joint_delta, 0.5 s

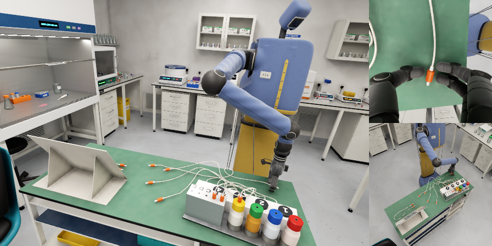R joints 84 7 -118 107 -64 -14 12, 547 101 2, -1 0 -100, -100 7 1, 24, tips 0 -24 158, 15 22 160, -15 23 160. Torso joints 922. Base. Camera 1560 -61 718, -86 -32 -38, -37 92 6

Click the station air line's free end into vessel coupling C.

R499500499499501499499492t500504501i500496501m500495501
